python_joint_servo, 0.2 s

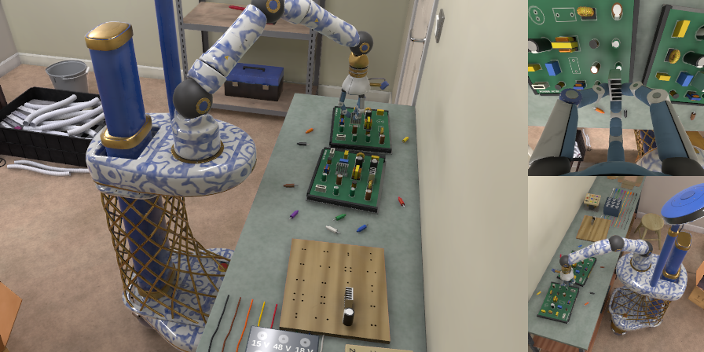R joints -53 46 -27 80 22 59 139, 509 322 127, 2 1 -100, -47 -88 -1, 15, tips 0 -17 146, 14 7 146, -12 6 146. Torso joints 539. Base. Camera 512 -1126 940, -17 78 -61, 98 22 0
arm.servo_j([-0.924, 0.797, -0.479, 1.393, 0.388, 1.024, 2.434])
arm.gripper.move(0.015)
arm.move_thumb(0.000, -0.017, 0.146)
arm.move_index(0.014, 0.007, 0.146)
arm.move_middle(-0.012, 0.006, 0.146)
torso.move(0.539)
base.move(0.000, 0.000, 0.000)

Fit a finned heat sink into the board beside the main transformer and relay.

arm.servo_j([-0.958, 0.909, -0.465, 1.185, 0.401, 1.104, 2.543])
arm.gripper.move(0.000)
arm.move_thumb(0.000, -0.007, 0.142)
arm.move_index(0.004, -0.003, 0.139)
arm.move_middle(-0.006, 0.003, 0.144)
